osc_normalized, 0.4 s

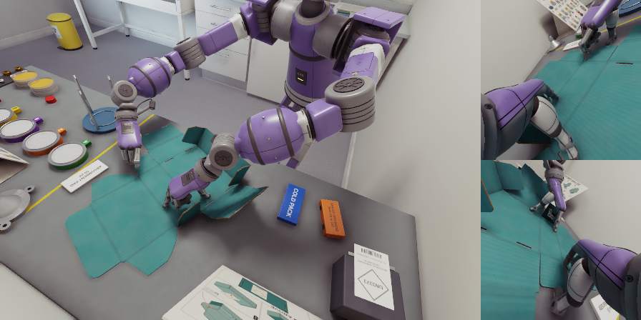R 691 -165 805, 20 17 -96, 44 86 24, 31, tips 15 15 108, 16 79 109, 6 44 74, -10 40 66. L 668 59 812, 1 -1 -100, -87 49 -1, 74, tips 15 14 121, 15 -107 123, 6 -43 74, -10 -40 66. Base. Camera 844 378 1378, -53 -42 -74, -68 73 8

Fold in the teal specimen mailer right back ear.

[0.000, 0.036, 0.042, -0.003, 0.012, -0.002, 0.33, 0.010, -0.002, -0.001, 0.000, 0.000, 0.000, 0.000, 0.000, 0.000, 0.000, 0.000, 0.000, 0.000, 0.000, 0.000, 0.000, 0.000, 0.000, -0.58, 0.000, 0.000, 0.000, 0.000, -0.010, -0.008, 0.000, 0.000, 0.000, 0.000, 0.000, 0.000, 0.000, 0.000, 0.000]
